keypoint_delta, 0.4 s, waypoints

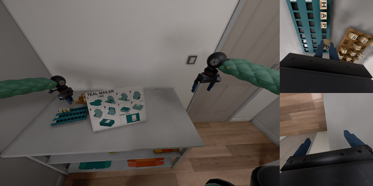R 431 396 524, 0 100 0, -99 0 -15, 110. L -592 571 575, 0 100 0, -3 0 100, 19. Base. Camera 1478, 0 63 78, 100 0 0

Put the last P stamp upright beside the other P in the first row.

R500501501 L477533484495500489507500510 B500500500
